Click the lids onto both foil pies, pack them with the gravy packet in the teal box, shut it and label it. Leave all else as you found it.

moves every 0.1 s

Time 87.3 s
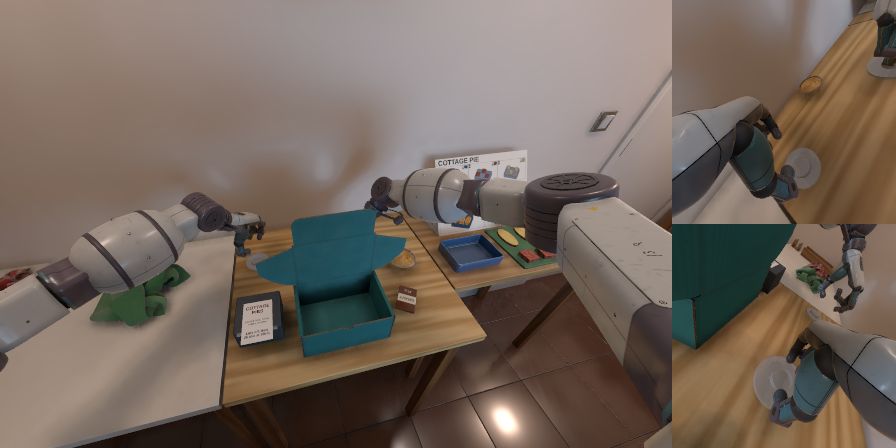C539 R515663410500600499403500478033t524521638i524595639m509554593e599564337 L429653409500600500471500404033t523479638i524405639m508446593e363590285 E493539

R500508500e498503500
R499502500
hold
hold
hold
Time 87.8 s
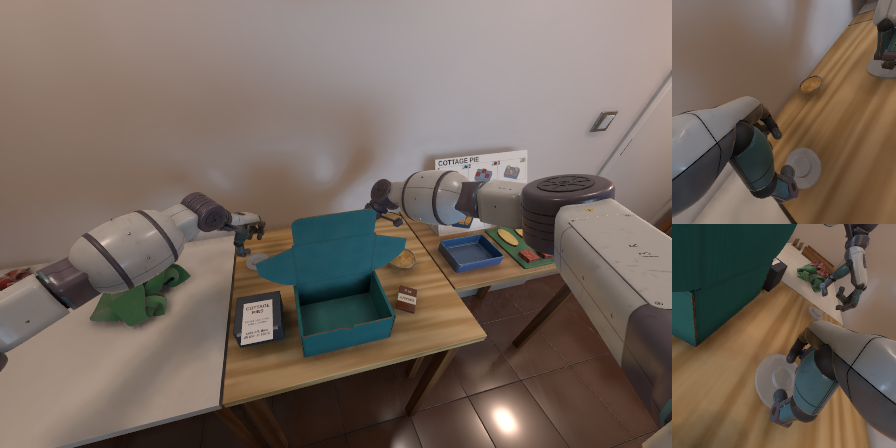C539 R515664410500600499403500478033t524521638i524595639m509554593e598565338 L429653409500600500471500404033t523479638i524405639m508446593e363590285 E493539

R500502500
R500505500
R500506500
R500505500
R500506500
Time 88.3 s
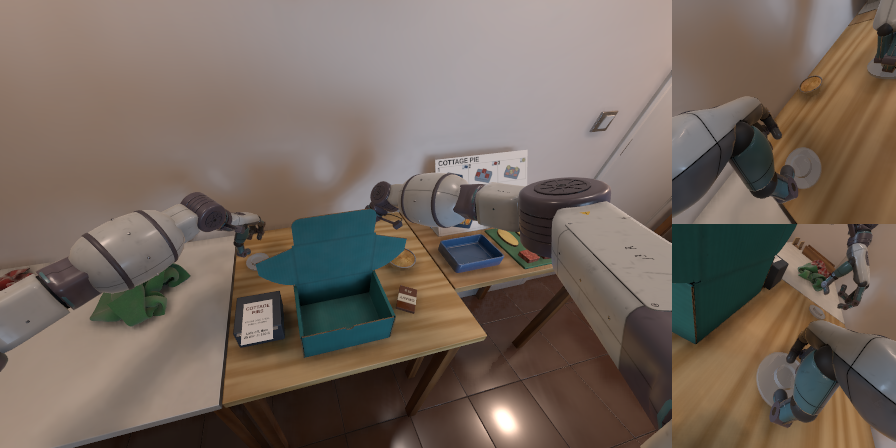C539 R515667410500600499403500478033t524521638i524595639m509554593e598566338 L429653409500600500471500404033t523479638i524405639m508446593e363590285 E493539

R500506500
R500500500 L500500500
hold
Ri500500501
hold
hold
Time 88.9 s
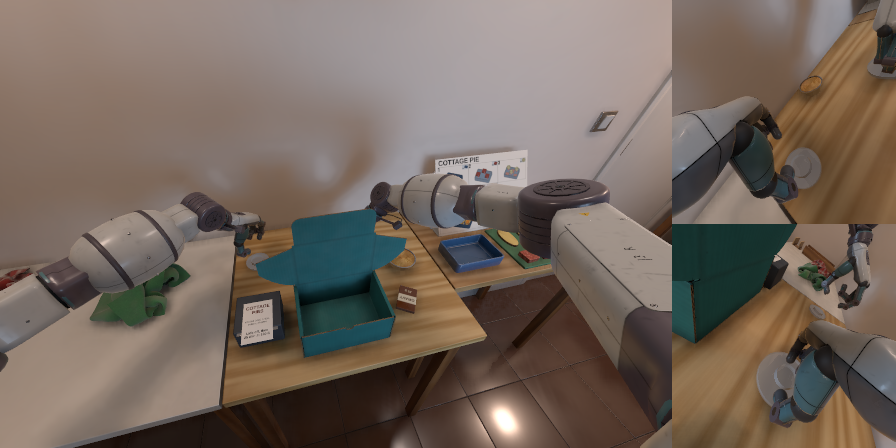C539 R515667410500600499403500478033t524521638i524595639m509554593e598567337 L429653409500600500471500404033t523479638i524405639m508446593e363590285 E493539

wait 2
R500502500
R501503500t500502496i500498497
R501503500t500506496i501495496
hold
Ri501496499
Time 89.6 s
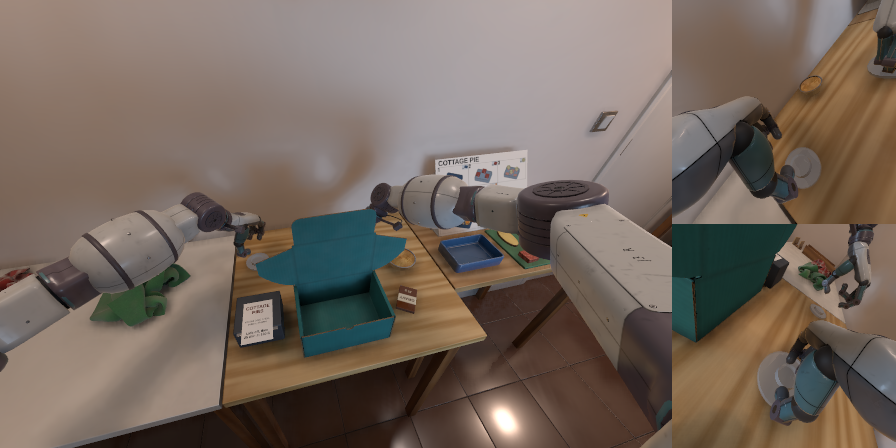C539 R515668410500600499403500478027t524525634i525591635m509554593e598567337 L429653409500600500471500404033t523479638i524405639m508446593e363590285 E493539

Ri500496500
Ri500495500
Rt500502500i500495500
Rt501505500i501495500
Rt500502499i500498499
Rt501506498i501495498m500500497
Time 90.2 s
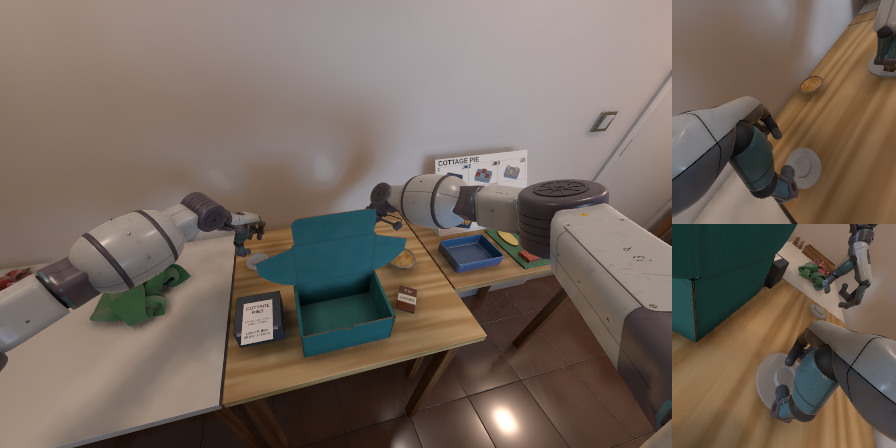C539 R515668410500600499403500478023t524527634i525586636m509554593e598567337 L429653409500600500471500404033t523479638i524405639m508446593e363590285 E493539

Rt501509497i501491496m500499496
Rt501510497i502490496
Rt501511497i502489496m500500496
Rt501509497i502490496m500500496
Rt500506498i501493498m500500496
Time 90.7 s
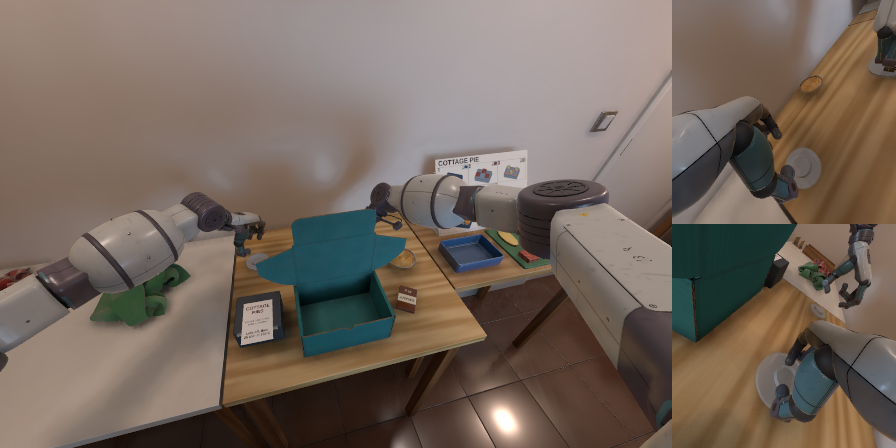C539 R515668410500600499403500478022t524528634i526586636m509554586e598567338 L429653409500600500471500404033t523479638i524405639m508446593e363590285 E493539

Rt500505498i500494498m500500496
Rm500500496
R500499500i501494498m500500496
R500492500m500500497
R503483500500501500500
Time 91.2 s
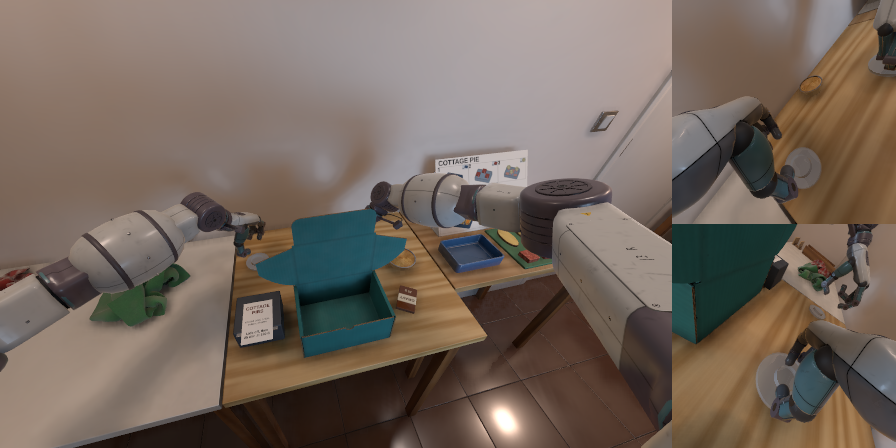C539 R516666410500600499402500478022t524528634i525586636m509554581e598567337 L429653409500600500471500404033t523479638i524405639m508446593e363590285 E493539

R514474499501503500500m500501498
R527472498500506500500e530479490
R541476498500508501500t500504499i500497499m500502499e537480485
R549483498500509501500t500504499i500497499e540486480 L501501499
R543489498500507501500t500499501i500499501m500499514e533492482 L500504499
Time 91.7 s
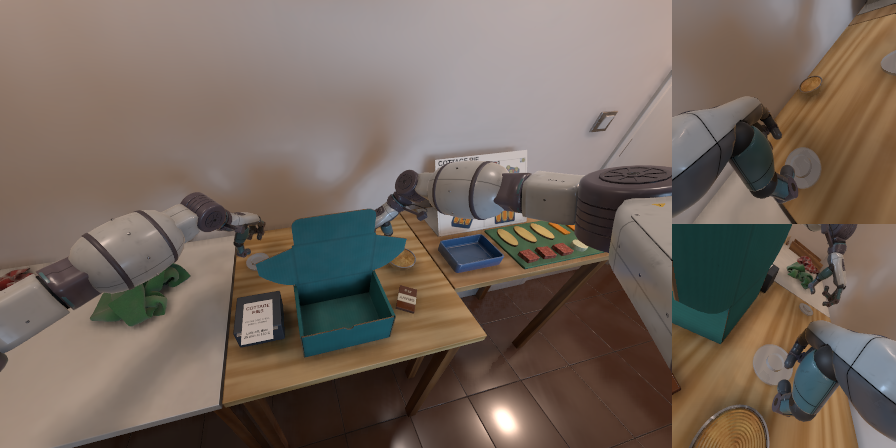C539 R534654409500600500400500490012t524535632i526579633m509556579e614558331 L429653409500600500471500404033t523479638i524405639m508446593e363590285 E493539

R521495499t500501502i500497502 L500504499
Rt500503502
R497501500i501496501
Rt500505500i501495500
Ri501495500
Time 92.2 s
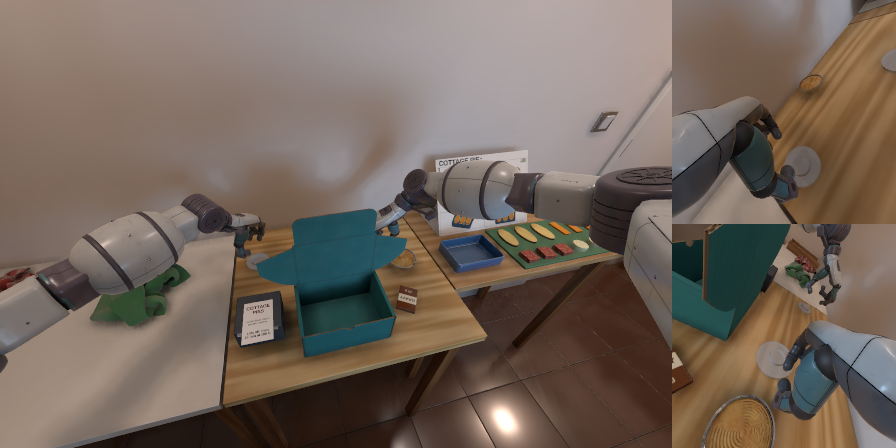C539 R537653409500600500400500491005t524538634i527574635m509554593e619557328 L429654409500600500471500404033t523479638i524405639m508446593e364590285 E493539

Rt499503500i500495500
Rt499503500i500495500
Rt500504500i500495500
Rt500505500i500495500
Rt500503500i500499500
